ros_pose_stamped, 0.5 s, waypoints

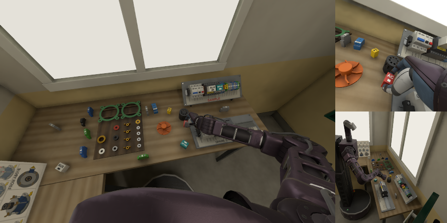R 459 -72 63, 0 34 -94, 100 1 0, 14, tips 13 19 104, 13 54 105, 5 37 57, -8 34 51, -18 34 46. Base. Camera 122 4 665, 56 5 -83, 8 -100 0
pose: {position: {x: 0.4588, y: -0.0722, z: 0.0629}, orientation: {x: -0.693, y: -0.700, z: -0.123, w: 0.124}}
gripper: {position: 0.0135}
thumb: {thumb_x: 0.0126, thumb_y: 0.0192, thumb_z: 0.1041}
index: {index_x: 0.0127, index_y: 0.0538, index_z: 0.1054}
middle: {middle_x: 0.0055, middle_y: 0.0369, middle_z: 0.0565}
ring: {ring_x: -0.0081, ring_y: 0.0335, ring_z: 0.0510}
little: {little_x: -0.0179, little_y: 0.0336, little_z: 0.0457}
base: {forward: 0.0000, left: 0.0000, turn_left: 0.000}

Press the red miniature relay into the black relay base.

pose: {position: {x: 0.4636, y: -0.1470, z: 0.1393}, orientation: {x: -0.668, y: -0.723, z: -0.119, w: 0.128}}
gripper: {position: 0.0000}
thumb: {thumb_x: 0.0136, thumb_y: 0.0320, thumb_z: 0.1010}
index: {index_x: 0.0153, index_y: 0.0417, index_z: 0.1017}
middle: {middle_x: 0.0055, middle_y: 0.0379, middle_z: 0.0530}
ring: {ring_x: -0.0080, ring_y: 0.0345, ring_z: 0.0474}
little: {little_x: -0.0181, little_y: 0.0355, little_z: 0.0430}
